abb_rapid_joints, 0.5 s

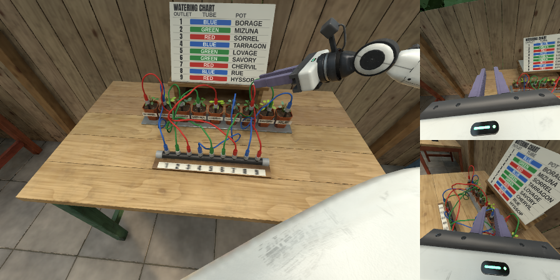R joints 95 98 -97 117 97 -31 -14, 518 -386 284, 78 34 -52, 43 -90 5, 24. L joints 95 50 -66 87 -104 51 -165, 700 217 506, 85 -39 -36, -42 -91 0, 24. Torso joints 407. Base. Head -25 49. Camera 140 -33 572, 59 -28 -76, -43 -90 0
T_ROB_R: MoveAbsJ [95.5,98.2,-97.1,116.6,97.5,-30.9,-14.2], vmax, fine, tool0;
T_ROB_R: g_MoveTo 24.3;
T_ROB_L: MoveAbsJ [94.9,49.9,-65.8,87.1,-104.2,51.0,-164.6], vmax, fine, tool0;
T_ROB_L: g_MoveTo 24.2;
Set_torso [406.7];
Set_base [0.0,0.0,0.0];
Set_head [-25.2,49.1];

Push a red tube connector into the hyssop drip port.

T_ROB_R: MoveAbsJ [97.2,95.5,-96.5,109.6,114.8,-38.9,-30.7], vmax, fine, tool0;
T_ROB_L: MoveAbsJ [95.0,49.9,-65.8,87.0,-104.2,51.0,-164.6], vmax, fine, tool0;
